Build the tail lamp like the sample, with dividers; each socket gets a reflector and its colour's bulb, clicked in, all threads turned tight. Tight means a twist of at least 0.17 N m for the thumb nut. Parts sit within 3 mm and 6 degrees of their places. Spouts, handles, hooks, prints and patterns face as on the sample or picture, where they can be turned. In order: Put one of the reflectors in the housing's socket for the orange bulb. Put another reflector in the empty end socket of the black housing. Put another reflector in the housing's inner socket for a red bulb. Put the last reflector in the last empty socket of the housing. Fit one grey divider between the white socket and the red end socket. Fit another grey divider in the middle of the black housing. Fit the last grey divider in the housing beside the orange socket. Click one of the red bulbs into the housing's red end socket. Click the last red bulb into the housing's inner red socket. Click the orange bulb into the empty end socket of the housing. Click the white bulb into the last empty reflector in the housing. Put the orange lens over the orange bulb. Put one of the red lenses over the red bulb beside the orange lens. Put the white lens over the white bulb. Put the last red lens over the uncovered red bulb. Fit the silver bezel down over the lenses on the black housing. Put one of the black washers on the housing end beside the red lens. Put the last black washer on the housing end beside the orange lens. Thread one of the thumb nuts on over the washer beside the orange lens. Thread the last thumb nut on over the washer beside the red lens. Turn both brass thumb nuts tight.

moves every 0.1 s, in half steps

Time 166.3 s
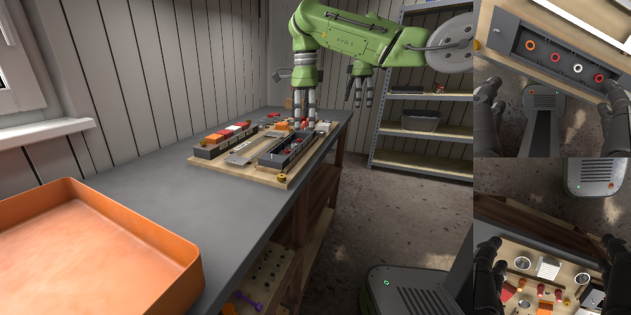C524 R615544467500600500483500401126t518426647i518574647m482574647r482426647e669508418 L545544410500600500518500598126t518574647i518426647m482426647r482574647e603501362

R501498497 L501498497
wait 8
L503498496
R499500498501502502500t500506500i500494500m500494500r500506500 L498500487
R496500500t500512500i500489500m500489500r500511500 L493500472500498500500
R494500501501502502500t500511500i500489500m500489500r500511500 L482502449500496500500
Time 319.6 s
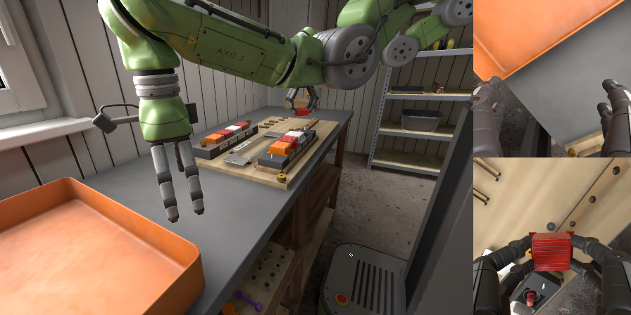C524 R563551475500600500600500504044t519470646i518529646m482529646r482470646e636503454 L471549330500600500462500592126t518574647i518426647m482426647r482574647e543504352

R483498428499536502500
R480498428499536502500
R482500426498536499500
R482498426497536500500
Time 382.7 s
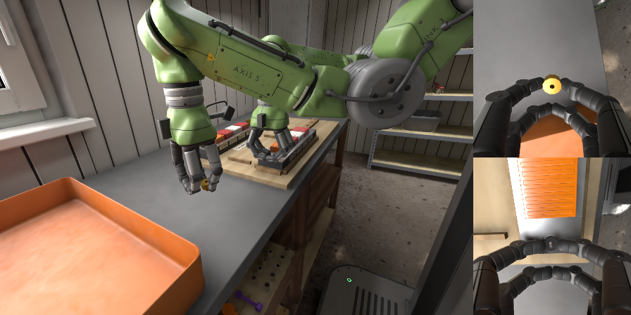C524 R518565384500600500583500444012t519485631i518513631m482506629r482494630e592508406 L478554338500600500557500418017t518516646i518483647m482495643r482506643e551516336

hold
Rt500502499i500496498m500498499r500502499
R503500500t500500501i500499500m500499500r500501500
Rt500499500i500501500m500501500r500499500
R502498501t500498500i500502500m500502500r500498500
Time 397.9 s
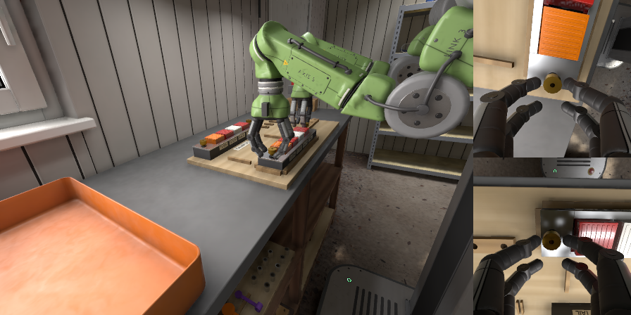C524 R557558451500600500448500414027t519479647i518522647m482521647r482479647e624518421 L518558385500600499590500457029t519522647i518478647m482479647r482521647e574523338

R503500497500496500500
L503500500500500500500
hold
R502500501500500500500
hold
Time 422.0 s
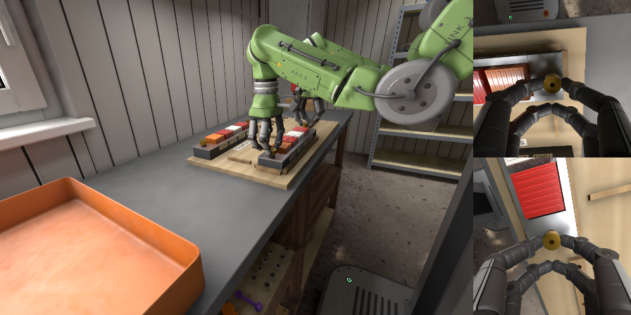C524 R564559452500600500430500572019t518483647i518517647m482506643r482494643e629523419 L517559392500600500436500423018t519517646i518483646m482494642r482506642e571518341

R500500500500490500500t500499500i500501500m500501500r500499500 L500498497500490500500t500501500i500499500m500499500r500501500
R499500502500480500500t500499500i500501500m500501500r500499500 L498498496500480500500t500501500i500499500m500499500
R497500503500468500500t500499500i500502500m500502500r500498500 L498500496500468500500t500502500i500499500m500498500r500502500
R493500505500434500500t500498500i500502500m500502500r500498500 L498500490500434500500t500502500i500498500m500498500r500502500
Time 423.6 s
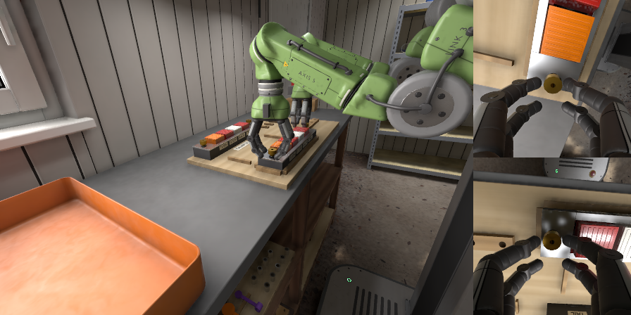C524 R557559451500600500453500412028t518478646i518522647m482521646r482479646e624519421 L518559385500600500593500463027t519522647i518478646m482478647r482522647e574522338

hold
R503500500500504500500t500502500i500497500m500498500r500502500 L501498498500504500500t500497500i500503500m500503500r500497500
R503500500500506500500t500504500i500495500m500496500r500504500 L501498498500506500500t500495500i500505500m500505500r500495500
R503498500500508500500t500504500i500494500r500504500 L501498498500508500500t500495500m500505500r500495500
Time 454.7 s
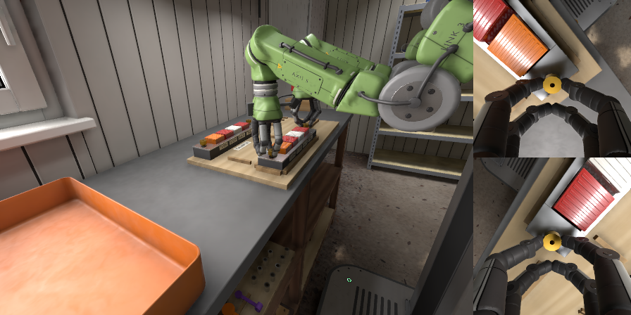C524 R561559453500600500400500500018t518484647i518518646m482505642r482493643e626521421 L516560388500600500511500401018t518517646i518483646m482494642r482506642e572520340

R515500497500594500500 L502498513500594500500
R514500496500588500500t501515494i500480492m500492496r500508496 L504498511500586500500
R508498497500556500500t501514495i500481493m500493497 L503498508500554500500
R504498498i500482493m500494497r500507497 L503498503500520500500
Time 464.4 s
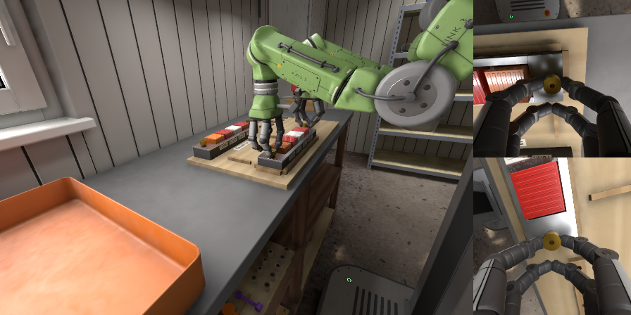C524 R564559452500600500431500572018t517483646i518517647m482505643r482493643e629522419 L517559392500600500436500423018t520517647i518482647m482494643r482506643e571518341

Lt498489496i501516494m500503499r500497499
Li501516494m500502499r500498499
Rt501511496i499485494m500494497r500506497 Lt499492497i501512496
R500500500500498500500t500504499i500495498m500498499r500502499 L500500500500498500500t500497499i500504499m500501500r500499500
R500500500500492500500t500499500i500501500m500501500r500499500 L498500499500492500500t500501500i500499500m500500499r500501500
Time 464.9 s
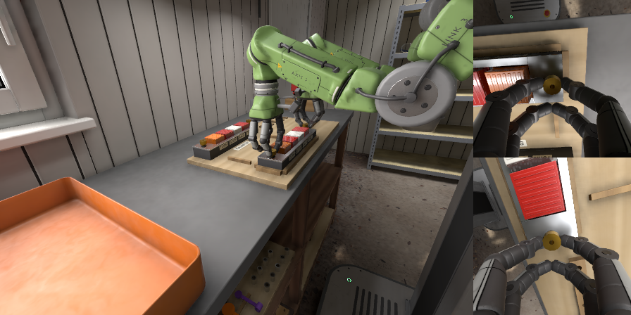C524 R564559452500600500430500571019t517483647i518517647m482505643r482493643e629522419 L517559392500600500437500423019t519517647i518482647m482494643r482507643e571519341

R499500502500482500500t500499500m500501500r500499500 L498500496500482500500t500501500i500499500m500499500
R497500503500468500500t500498500i500502500m500502500r500498500 L498500496500468500500t500502500i500498500m500498500r500502500
R495498503500442500500t500498500i500502500m500502500r500498500 L497500492500442500500t500502500i500498500m500497500r500502500
R490498505500418500500t500496499i500504500m500504500r500496500 L496498486499418502500t500505500i500496500m500492501r500507501
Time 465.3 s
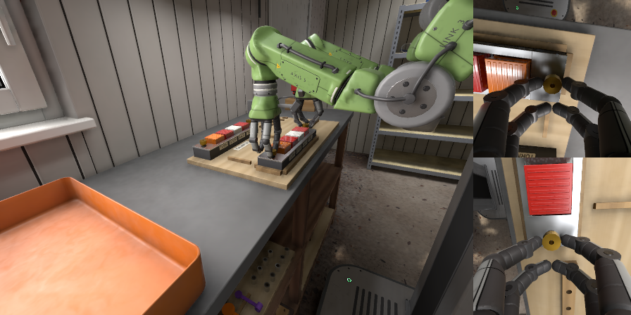C524 R563559453501600500417500556023t517480647i518519647m482507643r482491643e628522420 L516560391500600500453500412023t519519647i518480647m482492643r482508643e571519341

R487498502499406502500r500497500 L500498484499406502500t499504499i500498499m500490502r500509502
R487498500499404502500t501499500i500501500m500508502r500493502 L502498486500404500500t499501500m500490503r500510503
R489500498502404501500m500509503r500492503 L503498484500404500500m500493502r500507502
R487500497502406501500m500509503r500492503 L505498485500404500500t500499500m500495502r500505502
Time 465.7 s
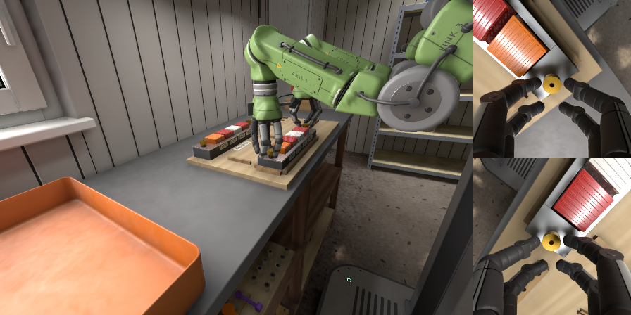C524 R560559453500600500402500481028t518478647i518522647m482514644r482484645e626521421 L516559388500600500529500404028t518522647i518478646m482481646r482519646e572520340

R488498492500404500500m500507502 L508500488500404500500r500503501
R491498492500410500500r500497501 L509500489500412500500
R494498495500444500500r500498500 L508500494500446500500
L505498497500480500500
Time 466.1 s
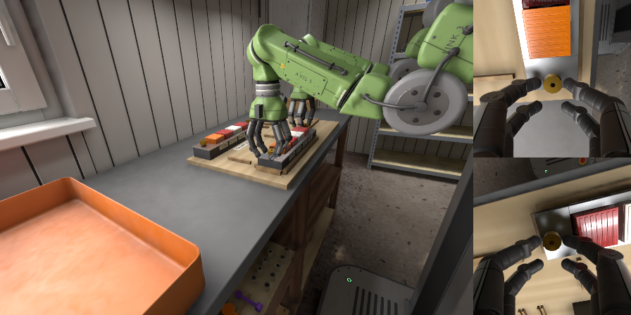C524 R557559452500600500430500429028t518478647i518522647m482521646r482479647e624520421 L517560386500600500578500437028t519522647i518478646m482479647r482521647e573522339

Rm500501500
hold
R503500500t500503500i500497500m500498500r500502500 L500500500t500497500i500502500m500503500r500497500
R503500500500504500500t500505500i500494500m500496500r500505500 L500500500500504500500t500495500i500505500m500505500r500495500
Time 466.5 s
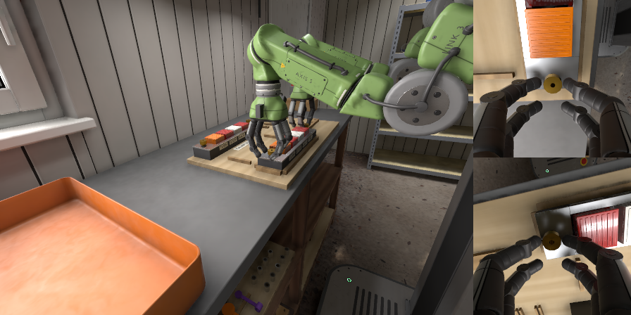C524 R557560452500600500430500428025t518479647i518521647m482520646r482479646e624520421 L517559386500600500579500438026t519520647i518479646m482480647r482520647e573521339

R503498500500506500500t500505500 L501500498500506500500t500495500m500505500r500495500
R503498500500506500500t500505500i500494500m500496500r500505500 L501498498500508500500t500499500i500505500m500505500r500495500
R503500500500506500500t500500499i500499499m500496500r500505500 L500498500500508500500t500498499i500501499m500502499r500498499
R503500500502508501500t500500499m500496500 L500500500500506500500t500485494i500521491m500520491r500480491
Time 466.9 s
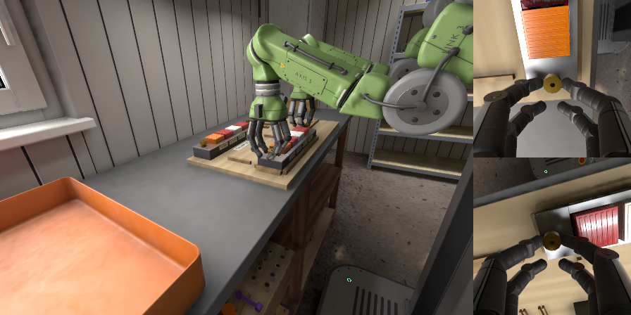C524 R558559452500600500427500431021t518482647i518519648m482516646r482485646e624520421 L517559386500600500576500435022t519519647i518481647m482485647r482515647e573521339

R503498500502508501500t500515494i500479491m500483493r500517493 L500500500502506501500t500471485i500538478m500536478r500464478
R503498500500506500500t500527487i500462479m500468481r500532480 L500498500502508501500t500464478i500547467m500542468r500458468
R503498500500512500500t500536478i500451465m500459468r500541468 L500498500500512500500i500545468m500534474r500466474
R506498502500538500500t501533480i500453468m500468476r500532476 L496498502500536500500t499466480i500545470m500533476r500467476
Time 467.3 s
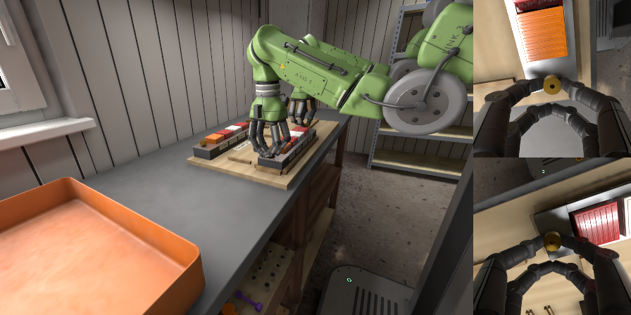C524 R558560453500600500420500440017t518484646i518517646m482505641r482496641e625520421 L517560386500600500569500427016t519516645i518483645m482495641r482505641e573521339

R507498504500558500500t501531482i500455470m500470479r500530479 L493496505500558500500t499467481r500468477
R506498502500542500500t501530483i500456472m500471481r500529480 L495496503500544500500i500544471m500532477
R502498501500516500500 L499498502502518501500
R500498500500504500500m500472481r500528481
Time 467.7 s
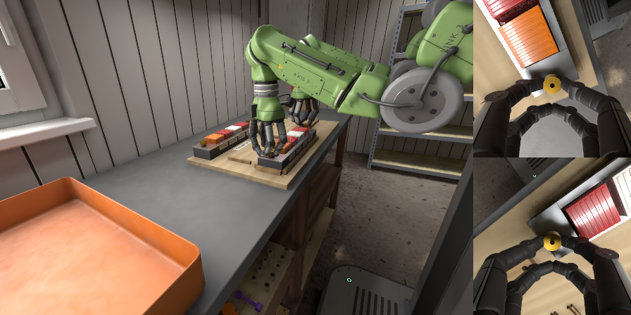C524 R559560453500600500408500461017t518484646i518517646m482505642r482496641e625520421 L516560387500600500549500413016t520516646i518483645m482495641r482505641e572521340

hold
R503498500500508500500t501530484i500457473m500472482 L500498500500504500500
R507498501500546500500 L500498503500522500500t499468482i501543472m500531478r500469478
R511498502500578500500 L498496506500540500500
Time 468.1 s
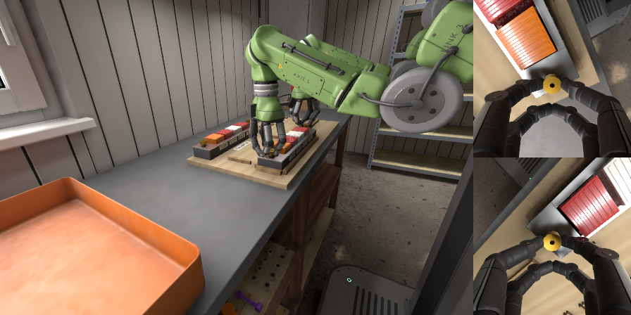C524 R560560453500600500402500482017t518484646i518517646m482505642r482496641e625521421 L516560387500600500540500408016t520516646i518483645m482495641r482505641e572521340

R510498501500560500500t501529484i500457474r500527482 L499498504500530500500
L502498501500512500500
Ri500458475m500473483r500526483
Rt501529485 L500498500t497469482i501543472
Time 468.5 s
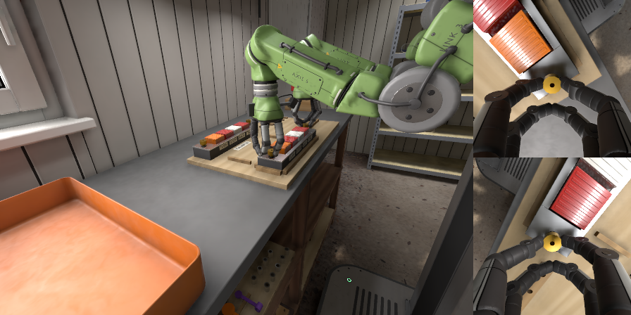C524 R561560453500600500400500500017t518484646i518517646m482505642r482496642e626521421 L516560388500600500531500405016t521516646i518483645m482495641r482505641e572521340

Rt500529485m500474483 Li501543472
R502498501500508500500 L500498500500506500500i501543472
R507498501500540500500t500528485i500459475 L500498503500524500500i502543472
R513498500500568500500 L499498504500538500500i502543472
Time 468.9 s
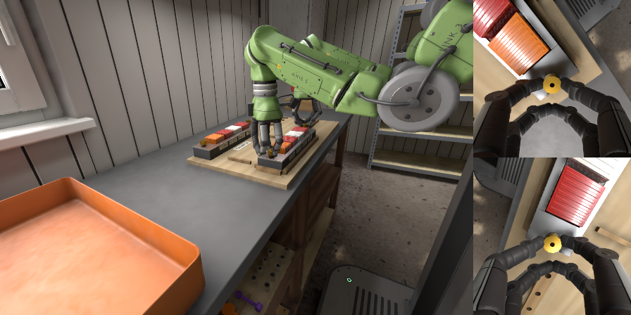C524 R561560453500600500402500519017t518484646i518517646m482505642r482496642e626521420 L515560388500600500521500402016t519516646i518483645m482495641r482505641e571520340

R511498502502550501500i500459476m500475484r500525484 L500498503500530500500i502543472
R507498501500520500500 Li502543471
Li502543472
R502500501 Li502543472
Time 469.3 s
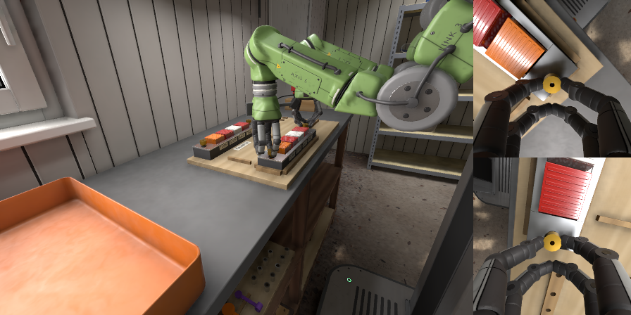C524 R562560453500600500406500534017t517484646i518517646m482505642r482496642e627522420 L515560388500600500513500401016t519516646i518483645m482495641r482505641e571520341

Li502543472
Li502543471
Rt501527486i499460476 L502498501500506500500i502543471
L502498504500524500500i502543471
L500498506500540500500i502543471
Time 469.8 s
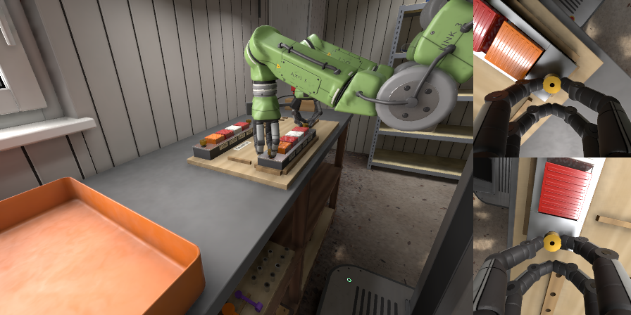C524 R562560453500600500406500534017t517484646i518517646m482505642r482496642e627522420 L515560389500600500502500400016t519516646i518483645m482495641r482505641e571520341

L502498504500530500500i502543471
Li502544471
Li502544471
Li502544471
Ri499460477 L502498501500506500500i502544471
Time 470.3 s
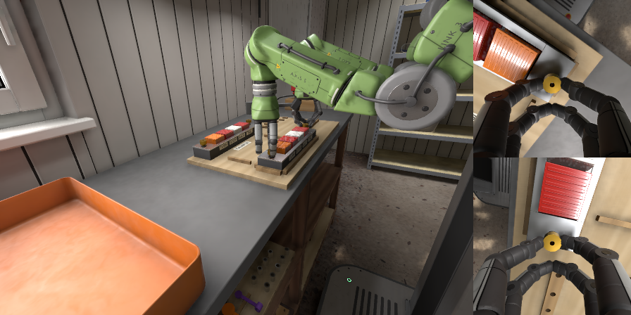C524 R562560453500600500406500534017t517484646i518517646m482505642r482496642e627522420 L515560389500600500494500400016t519516646i518483645m482495641r482505641e571520341

Ri499460477 L503498503500524500500i502544471
Ri499460477 L503498505500540500500i503543471
Ri498460477 L502498504500532500500i503544471
Rt502527486i498460477 Li503544471
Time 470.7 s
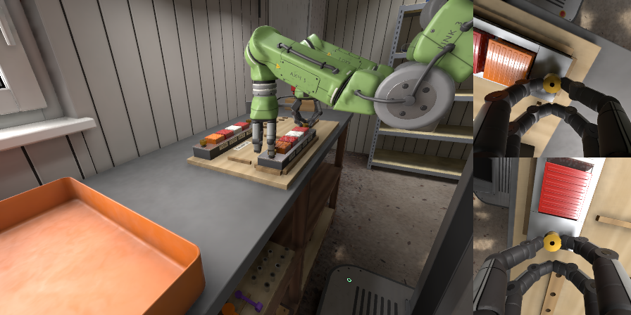C524 R562560453500600500406500534017t517484646i518517646m482505642r482496642e627522420 L515560390500600500476500403017t520516646i518483646m482495641r482505641e571519341

Ri498460477 L503498500i503544471
Ri498460477 Li503544471
Rt501521490i499469484m500481489r500519489 Lt499475488i502535481m500525485r500475485
R502498501502498501500t500507497i499488496m500493497r500507497 L503498500501502498500t499491497i501513496m500509496r500491496
R502498501502496501500t500499500i500501500m500501500r500499500 L503498500501500498500t500501500i500500501m500499500r500501500
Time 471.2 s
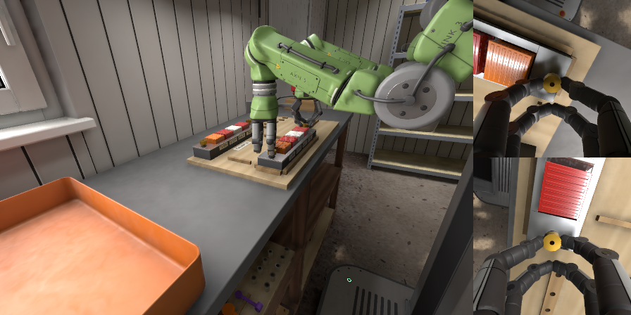C524 R562559453500600500406500533018t518483646i518517646m482506642r482495642e627522420 L515560390500600500476500403017t520516646i518483646m482495642r482505642e571519341

R502500501500496500500t500499500 L503498500500498500500t499501500i500499500
R502500501500494500500t500499500i500502500m500501500r500499500 L503498497500496500500t499501499i500498499m500499499r500501499
R500498500500490500500t500499500i500502500m500502500r500499500 L503500497500492500500t500501499i500498499m500499499r500501499
R498496499500486500500t500495500i500505500m500508501r500492501 L501498498500488500500t500505500i500495500m500492501r500508501
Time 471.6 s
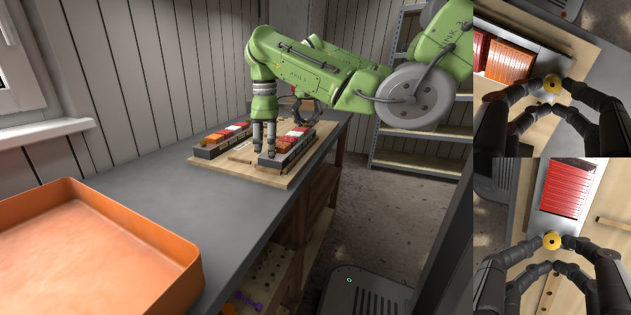C524 R562559453500600500404500528023t518481646i518520647m482508643r482493643e627522420 L516559390500600500480500402023t520519646i518480646m482493642r482507642e571520341

R498490499t501488500i500510500m500517503r500483503 L501490498500490500500t499513500i500489500m500482503r500518503
R501482498t501486500i500513500m500521503r500478503 L500480497t499514501i500487501m500478504r500522504
R504466498t501491500i500510500m500517503r500482503 L501466498t499509500i500491500m500482503r500518503
R504452498m500511501r500488501 L501452498m500489502r500511502
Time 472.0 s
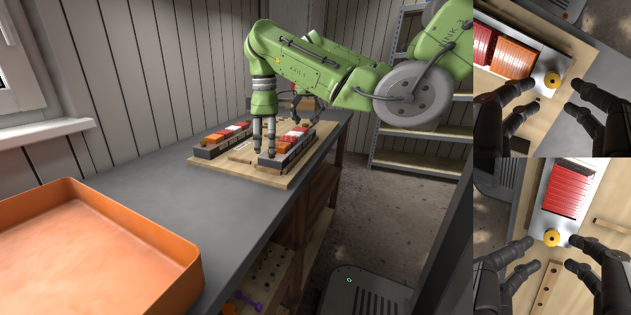C524 R562555453500600500403500525048t518468646i518531647m482527646r482473646e626520421 L515555390500600500484500401048t519533646i518469647m482473646r482527646e570518342

R501444498r500494501 L501444498
R501446498m500503500 L501446498i500499500
R500456500 L501458498
R500470500r500499500 L501472498m500499500r500501500
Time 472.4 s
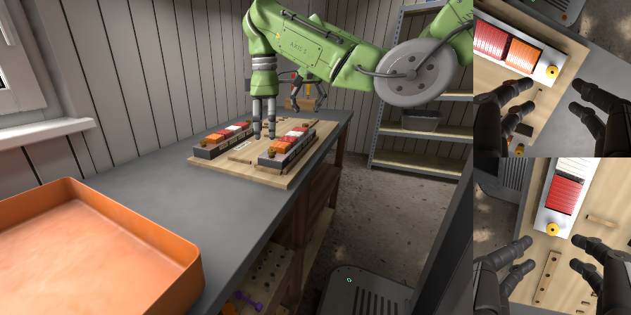C524 R562545453500600500403500525050t519467646i518533647m482532646r482468647e626510421 L516545390500600500484500401050t519533646i518467646m482468647r482532646e569510342

L500486500
hold
hold
R501498498
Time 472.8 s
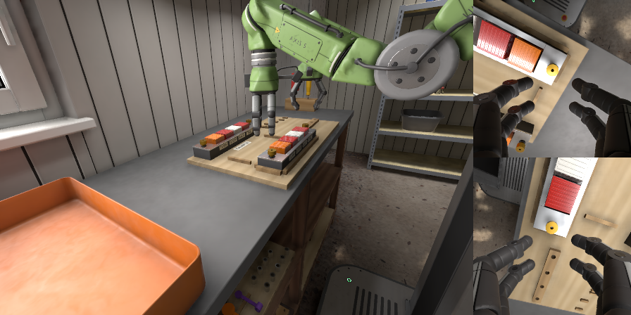C524 R562543454500600500403500525050t519467646i518533647m482532646r482467647e626509421 L515543390500600500484500401050t519533646i518467646m482467647r482533646e569508342

hold
hold
hold
hold
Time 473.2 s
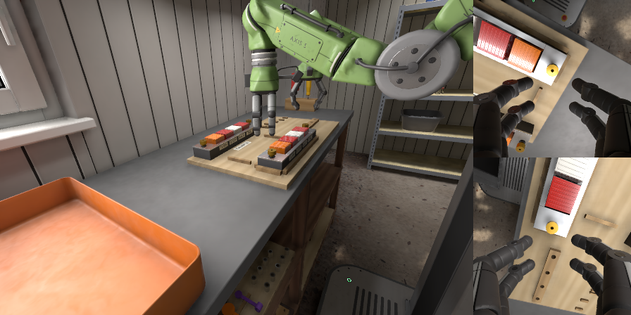C524 R562543453500600500403500525050t519467646i518533647m482532646r482467647e626509421 L515543390500600500484500401050t519533646i518467646m482467647r482533646e569508342

hold
hold
hold
hold
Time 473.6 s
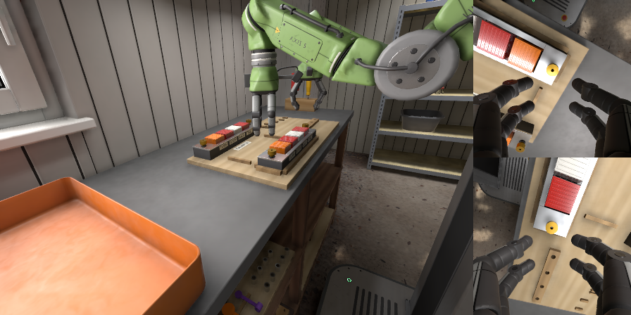C524 R562543453500600500403500525050t519467646i518533647m482532646r482467647e626509421 L515543390500600500484500401050t519533646i518467646m482467647r482533646e569508342

hold
hold
hold
hold
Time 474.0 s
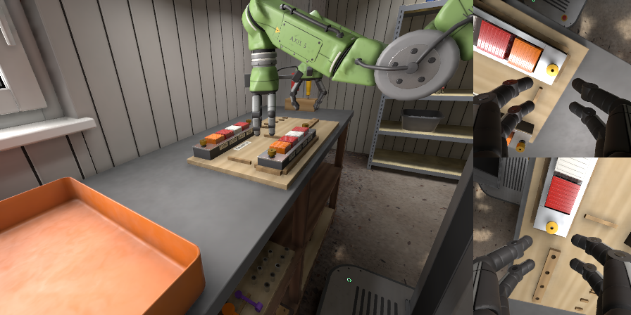C524 R562543453500600500403500525050t519467646i518533647m482532646r482467647e626509421 L515543390500600500484500401050t519533646i518467646m482467647r482533646e569508342

done
